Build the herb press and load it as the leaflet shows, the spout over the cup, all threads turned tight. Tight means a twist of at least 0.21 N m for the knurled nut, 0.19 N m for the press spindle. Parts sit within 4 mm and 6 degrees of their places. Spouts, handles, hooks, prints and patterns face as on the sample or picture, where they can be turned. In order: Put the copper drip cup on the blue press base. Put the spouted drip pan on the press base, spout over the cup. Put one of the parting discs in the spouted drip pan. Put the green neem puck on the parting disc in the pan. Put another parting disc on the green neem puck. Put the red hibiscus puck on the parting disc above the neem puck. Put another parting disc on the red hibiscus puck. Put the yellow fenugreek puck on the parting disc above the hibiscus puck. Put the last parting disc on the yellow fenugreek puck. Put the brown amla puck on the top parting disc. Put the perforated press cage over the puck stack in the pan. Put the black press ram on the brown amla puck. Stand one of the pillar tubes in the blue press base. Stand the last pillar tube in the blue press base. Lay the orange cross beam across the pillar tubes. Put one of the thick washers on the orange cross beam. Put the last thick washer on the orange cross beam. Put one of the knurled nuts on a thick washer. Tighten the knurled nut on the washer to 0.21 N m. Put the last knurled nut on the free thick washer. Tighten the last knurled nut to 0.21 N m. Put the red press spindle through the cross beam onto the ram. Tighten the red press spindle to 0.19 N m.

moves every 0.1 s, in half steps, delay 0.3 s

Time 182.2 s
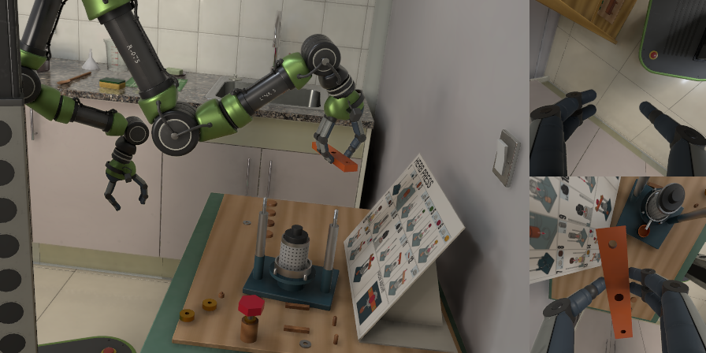C521 R547602550500600500404500474026t500478645i512520646m488521646e455592541 L412690663523597510410525464059t500539645i512463646m488463646e342595632

B489485487
hold
hold
hold
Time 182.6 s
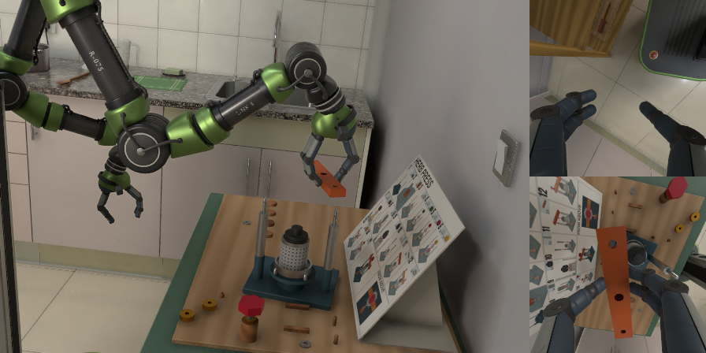C521 R538602520501600500402501481026t500478645i512520646m488521646e447592522 L412690643523597508408525471059t500539645i512463646m488463646e341595620

hold
hold
hold
hold
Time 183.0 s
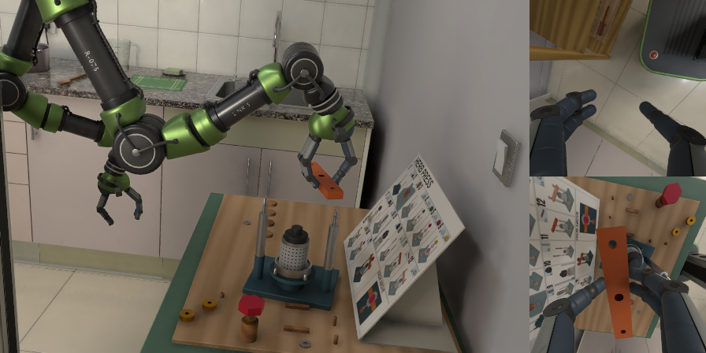C521 R539602522500600499402500482026t500478645i512520646m488521646e447591523 L412690644523597507407524471059t500539645i512463646m488463646e341595621

hold
hold
R498500504500490500500
R496504502500476500500
